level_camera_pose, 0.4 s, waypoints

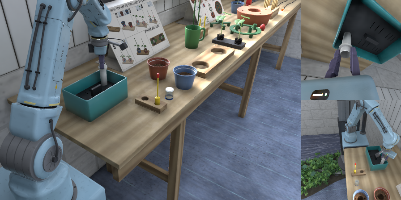R -187 487 992, 0 100 -1, 7 -1 -100, 24. Base. Camera 626, 0 55 84, 100 -1 0
R453622498500600499507499400024 B500500500

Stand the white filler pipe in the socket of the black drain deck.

R453622498500600499507499400039
